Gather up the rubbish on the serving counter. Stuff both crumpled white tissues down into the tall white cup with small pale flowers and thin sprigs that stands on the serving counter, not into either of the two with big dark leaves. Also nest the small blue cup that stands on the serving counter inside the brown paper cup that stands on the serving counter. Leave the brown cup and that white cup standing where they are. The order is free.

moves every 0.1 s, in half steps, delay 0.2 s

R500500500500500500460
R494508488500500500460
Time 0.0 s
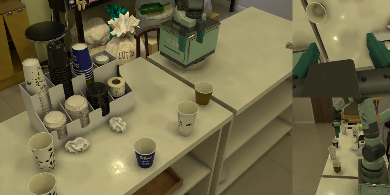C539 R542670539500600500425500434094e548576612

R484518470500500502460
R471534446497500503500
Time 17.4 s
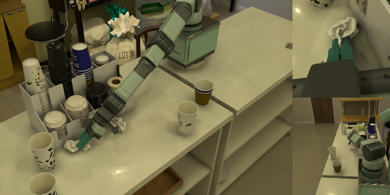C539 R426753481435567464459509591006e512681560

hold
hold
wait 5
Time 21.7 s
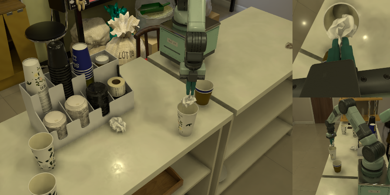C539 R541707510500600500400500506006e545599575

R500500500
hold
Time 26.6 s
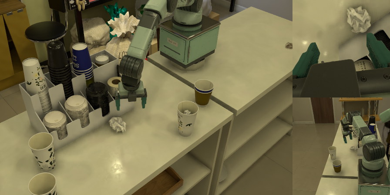C539 R476727509495598520401498483094e511638563

R473544508504496501500
R491524504
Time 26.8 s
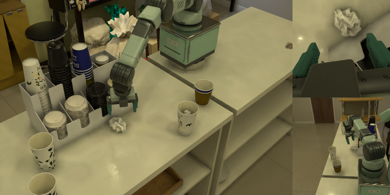C539 R468734510494597523402499480094e508645562

hold
hold
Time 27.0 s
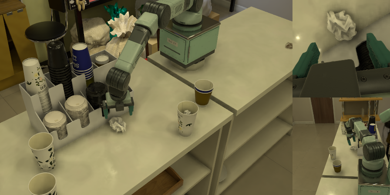C539 R467738511494597524402499479094e507649562

hold
hold
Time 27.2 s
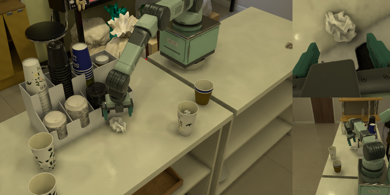C539 R466738511494597524402499479094e507648562

R501522504
R500544510
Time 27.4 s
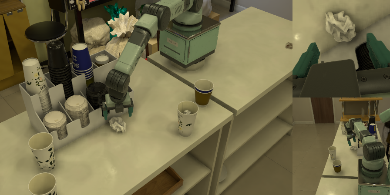C539 R466738511494597524402499479094e507648562

R497562514
R495566513
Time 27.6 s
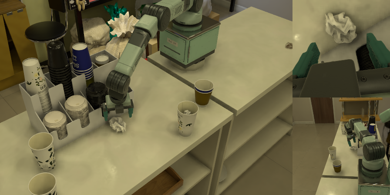C539 R467743512494597524402499479094e507650562

R496556509
R498540508
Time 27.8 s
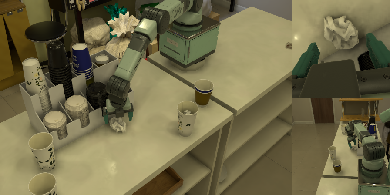C539 R466750514494597524402499479094e506655562

R499520504
hold
